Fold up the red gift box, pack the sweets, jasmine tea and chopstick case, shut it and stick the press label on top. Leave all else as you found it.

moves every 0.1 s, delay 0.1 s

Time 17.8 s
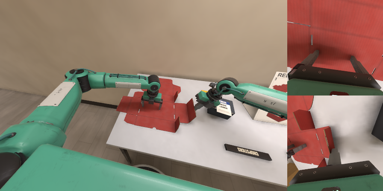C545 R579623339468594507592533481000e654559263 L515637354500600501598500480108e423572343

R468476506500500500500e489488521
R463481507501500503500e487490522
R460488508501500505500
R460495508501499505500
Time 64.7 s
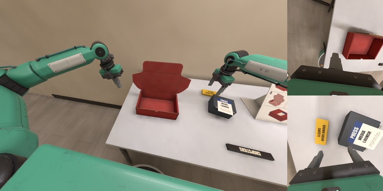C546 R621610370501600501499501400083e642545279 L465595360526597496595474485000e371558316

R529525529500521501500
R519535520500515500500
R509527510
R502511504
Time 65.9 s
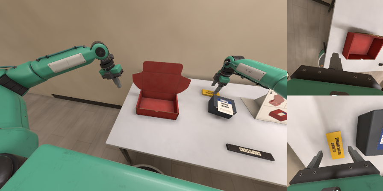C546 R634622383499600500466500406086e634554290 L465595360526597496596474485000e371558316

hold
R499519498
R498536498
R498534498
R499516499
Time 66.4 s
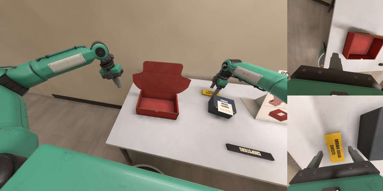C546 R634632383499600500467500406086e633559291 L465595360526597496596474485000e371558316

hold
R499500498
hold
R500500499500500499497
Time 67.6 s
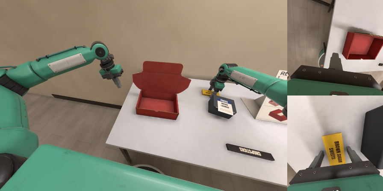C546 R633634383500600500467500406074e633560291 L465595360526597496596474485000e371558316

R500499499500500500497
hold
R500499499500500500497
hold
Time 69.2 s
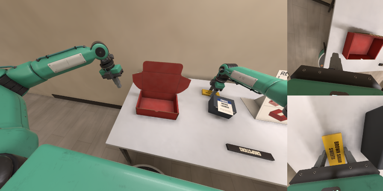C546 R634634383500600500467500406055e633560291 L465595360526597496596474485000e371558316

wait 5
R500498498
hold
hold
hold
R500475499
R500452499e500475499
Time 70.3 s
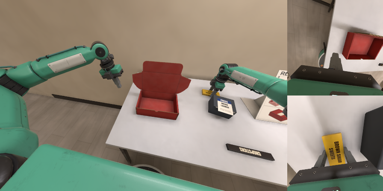C546 R634634382500600500467500406055e633558290 L465595360526597496596474485000e371558316

R497440497501498500500
R492445491500496500500
R480460479500490500500
R469476467500485500500
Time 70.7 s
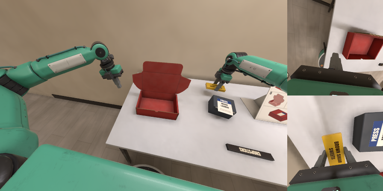C546 R632612380500600500470500405055e637547285 L465595360526597496596474485000e371558316

R462487459500481500500
R460489458500480500500
R459491458500480501500
R459491459499480501500e510493483
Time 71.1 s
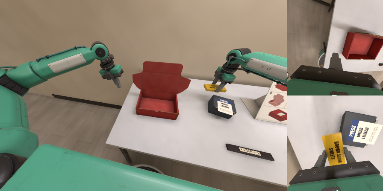C546 R618607367501600501493501400055e644544277 L465595360526597496596474485000e371558316

R459492458499480500500
R459491458500480500500
R459492459500480500500
R457492461499479501500
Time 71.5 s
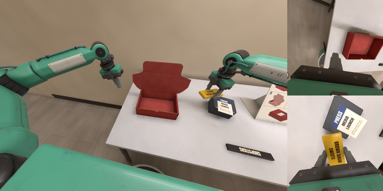C546 R599603348500600501525501403055e649541268 L465595360526597496595474485000e371558316

R453495467499478501500e495494506
R448497475500478500500
R444500487500478500500
R443502498499478500500
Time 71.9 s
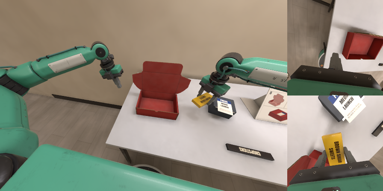C546 R580601336501600501553501415055e645538273 L465595360526597496596474485000e371558317

R444505508499478501500e469499541
R445507513500479501500e464499542
R446507515500480501500
R446506515501481500500
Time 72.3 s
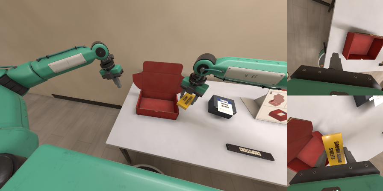C546 R559603339500600500574500433055e635537286 L465595360526597496596474485000e371558316

R446506515501481500500
R446506516501480501500
R446507516500480501500e452505532
R447508516500481500500
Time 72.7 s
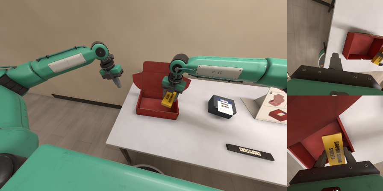C546 R534607347500600500592500460055e613540304 L465595360526597496596474485000e371558316

R451513514501482500500
R459517512501485501500
R476513507501491501500
hold
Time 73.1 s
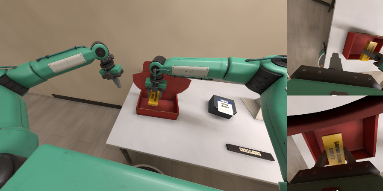C546 R515613352500600500598500482055e597544312 L466595360526597496595474485000e371558316

hold
hold
hold
hold
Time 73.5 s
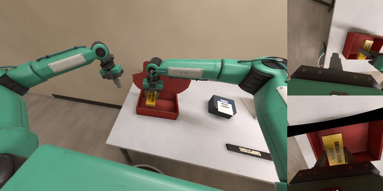C546 R514613353500600500599500484055e597544312 L466595360526597496595474485000e371558316

R501516499
R501534500
R501544500
R501540500
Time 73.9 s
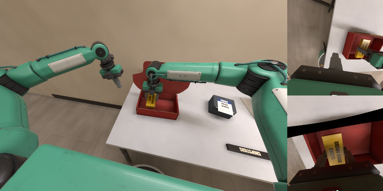C546 R514623353500600500599500484055e597551313 L465595360526597496595474485000e371558316

R501528499
R501515498
R501505499
R501502499500500500517
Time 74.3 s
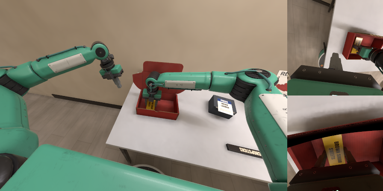C546 R514633353500600500599500484055e596555314 L466595360526597496595474485000e371558316

hold
hold
hold
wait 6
R501476499
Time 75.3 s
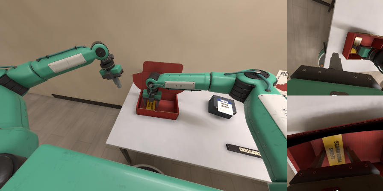C546 R514634353500600500599500484072e596556314 L466595360526597496595474485000e371558316

R502454499e504475497
R505442497500502500500e506467495
R511449493500505500500
R526465486500513500500
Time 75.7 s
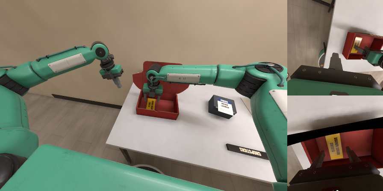C546 R516616353500600500598500482072e599544311 L466595360526597496595474485000e371558316

R542485480500520500500
R551497475499524500500
R552500474499525500503
R551500474499525500500e545496469
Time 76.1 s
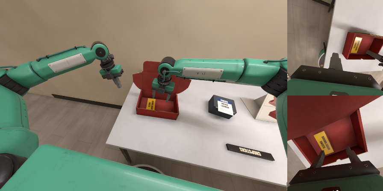C546 R530610346500600500591500459072e613541304 L466595360526597496595474485000e371558316

R551500475500525500500e543496466
R551500475500525500500e541499464
R552501474499525500500e540501461
R552501474499525500500
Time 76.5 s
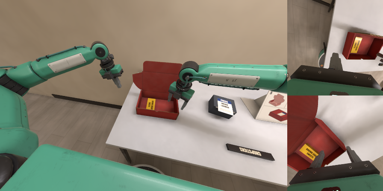C546 R551610336499600501570501429075e631540290 L465595360526597496595474485000e371558316

R551500474499525499500
R550500475499525499500
R550500475500525500503e530506452
R551501475500525500500e528507449
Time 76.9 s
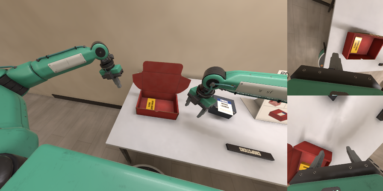C546 R574611324500600500536500407076e650542266 L465595360526597496595474485000e371558316

R551501474500525499500e525507447
R551500474499525499500e521509447
R550500475499525500500e518512446
R550500476500525500500e514512446
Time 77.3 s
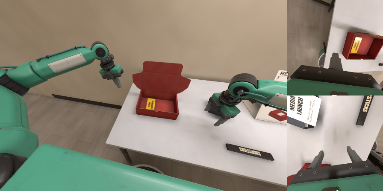C546 R596611314500600500501500400078e660546243 L465595360526597496595474485000e371558317

R551501475500525499503
R551500475500525499500
R550500474499525500500
R550500475499524500500
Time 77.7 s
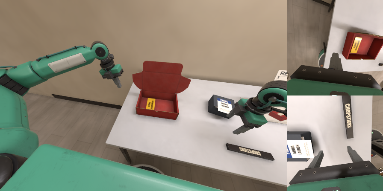C546 R617612304499600500465500406081e663552220 L465595360526597496595474485000e371558317

R550500475500524499500
R551500475500525499500
R550500475500525500500
R550500475500525500500
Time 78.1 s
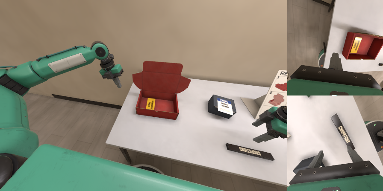C546 R638612293499600500434500425081e662559201 L465595360526597496595474485000e371558317

R550500475499525499503
R550500475499525499500
R550500475500525499500e492513478
R550500475500525499500
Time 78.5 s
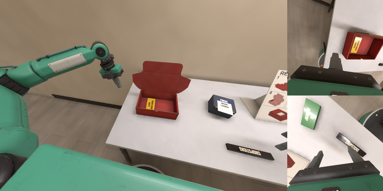C546 R656613285499600500414499449084e659562191 L465595360526597496596474485000e371558317

R550500475500525500500
R550501475500525500500
R548503476500524499500
R538516481500519499500e498503496 L499499499
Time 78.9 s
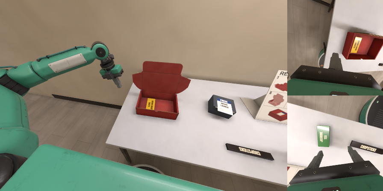C546 R677614274499600500401499483084e656567184 L465595360525597496596474485000e371558317

R526528486499513499500e499502498
R513523493500506499500e500501500
R504508498500502499500e500500500
hold
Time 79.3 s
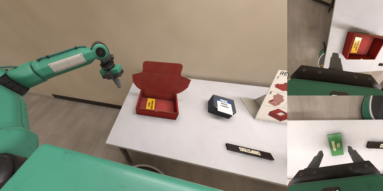C546 R690622268499600500400499504084e655567181 L465595360525597496596474485000e371558317

hold
hold
hold
R498499500
R497499501
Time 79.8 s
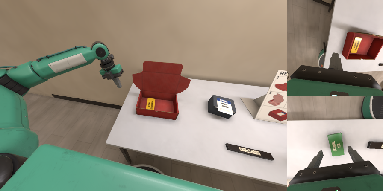C546 R690622268500600500400500504084e655568182 L465595360525597496596474485000e371558317

hold
hold
hold
R498518498
R497535496500499500500
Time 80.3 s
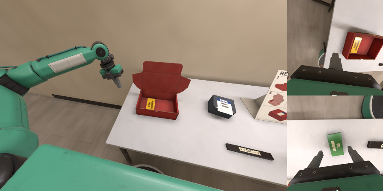C546 R689622269500600500400500504084e655568182 L465595360525597496596474485000e371558317

R497532496
R498516498
R499505500
hold
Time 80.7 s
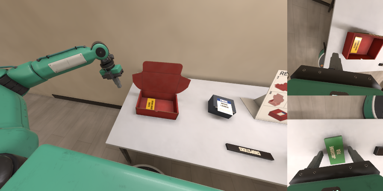C546 R688634268500600499400500503084e655567182 L465595360525597496596474485000e371558317

hold
R499498499501500500497
hold
R499498499500500500497
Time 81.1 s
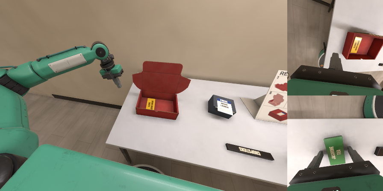C546 R689634268500600500400500503081e655567181 L465595360525597496596474485000e371558317

hold
R499499499500500500497
hold
R499499499500500500497
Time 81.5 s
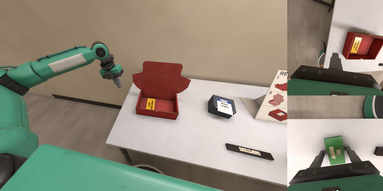C546 R688634268500600500400500503075e655567181 L465595360525597496596474485000e371558317

hold
R499499500500500500497
hold
R499498499500500499497
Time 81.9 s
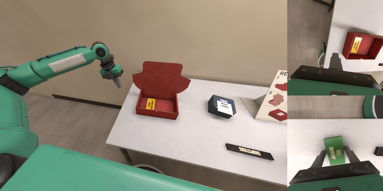C546 R688634268499600500400499503069e655567181 L465595360525597496596474485000e371558317

hold
R499499499500500500497
hold
R500499500500500500497
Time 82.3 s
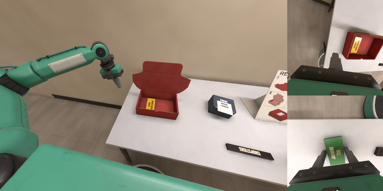C546 R688634268500600500400500503063e655567181 L465595360525597496596474485000e371558317

hold
R499498499500500500497
hold
R499499499500500500497
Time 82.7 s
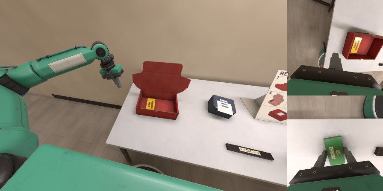C546 R688634268500600500400500503057e655567181 L465595360525597496596474485000e371558317

hold
R499499500500500500497
hold
hold
R500499499500500500497
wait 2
